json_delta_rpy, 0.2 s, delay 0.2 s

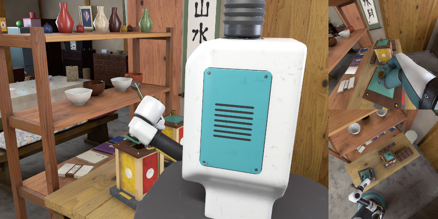R 356 -427 283, 69 -31 -66, -41 -91 0, 10, tips 16 28 125, 16 60 126, 6 45 63, -10 42 56, -22 42 51. Base. Camera -52 510 640, 31 -91 -27, -95 -33 1

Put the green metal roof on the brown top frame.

{"arm": {"position": {"x": 0.3, "y": 0.0, "z": -0.1}, "grip": 0.00}}
